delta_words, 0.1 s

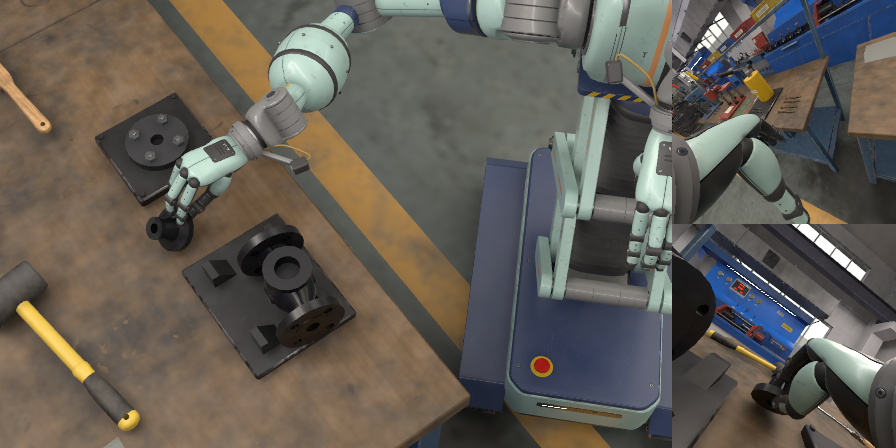R -295 1384 829, -55 74 -39, -60 -67 -44, 7, tips 15 30 125, 25 52 125, 7 52 125, -10 44 56. L 336 1152 668, 0 100 0, 17 0 98, 96, tips 15 12 123, 21 -106 124, 4 -106 125, -13 -107 122. Camera 2290, -3 86 50, 100 4 0

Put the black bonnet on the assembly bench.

R right 1 down 10 away 4 tipaway 2 cw 1 tipright 2 open 1t500500499i500501500m500501500r500500500 L left 1 tipaway 0
